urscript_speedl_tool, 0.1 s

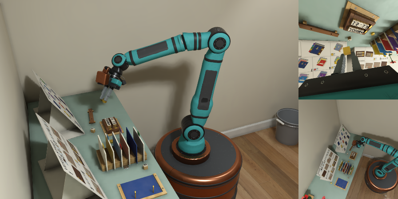R -256 801 1399, -41 72 -56, 82 2 -57, 19. Camera 960, 0 50 86, 100 1 0

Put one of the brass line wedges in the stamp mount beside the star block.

speedl(in_tool([-0.058, 0.098, 0.128, -0.97, 0.00, -1.02]), a=5)
rq_move(255)
